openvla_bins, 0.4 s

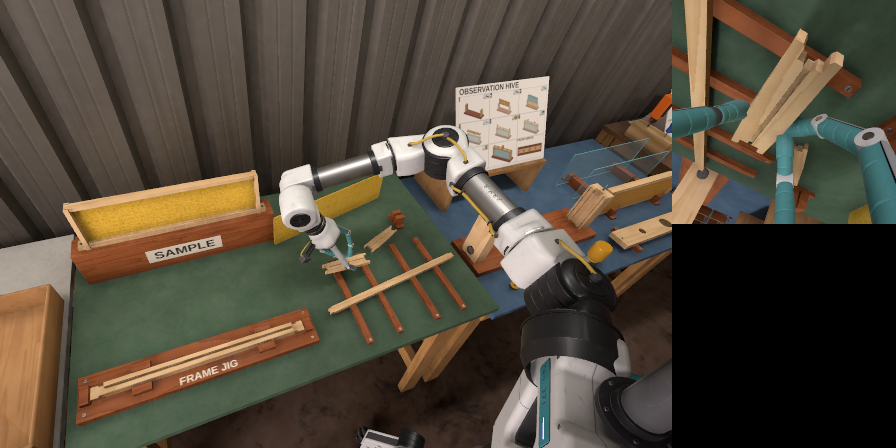R 36 96 1062, 42 45 78, -39 -69 61, 18, tips 0 -38 198, 3 3 200, -3 3 199. Base. Camera 901, 9 -68 -73

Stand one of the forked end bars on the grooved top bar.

63 135 72 110 93 161 84 128 128 128 128 128 128 128 128 128 128 128 128
